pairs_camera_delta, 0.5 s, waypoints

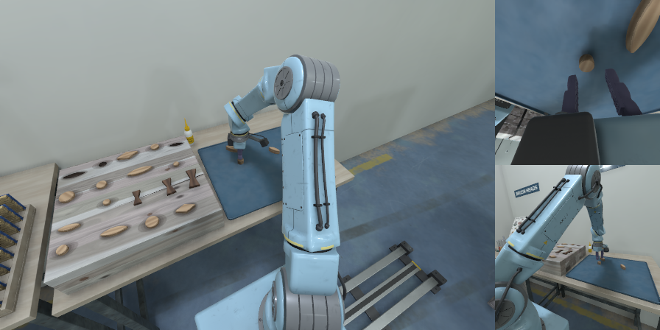R -28 -37 843, 0 71 71, 6 -71 70, 38. Base. Camera 628, 0 -71 -71

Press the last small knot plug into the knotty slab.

position x=+1 y=+20 z=+20 rotation rx=-0.1 ry=+0.0 rz=+0.0 | base forward=+0 left=+0 turn_left=+0.0
